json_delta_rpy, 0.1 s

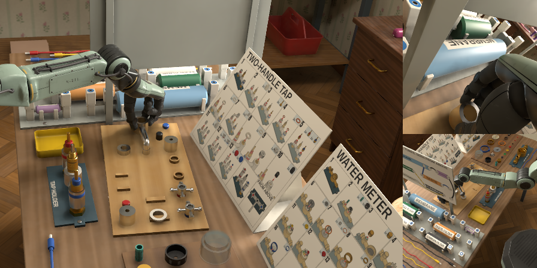R 610 417 41, 0 0 -100, 71 71 0, 28, tips 19 29 148, 31 76 150, 7 77 150, -13 50 70. Base. Camera 620 -978 929, 10 83 -55, 99 -6 9

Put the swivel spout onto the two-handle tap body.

{"arm": {"position": {"x": 0.0, "y": 0.1, "z": 4.1}, "grip": 0.12, "index": {"index_x": -0.4, "index_y": -1.0, "index_z": -0.9}}}
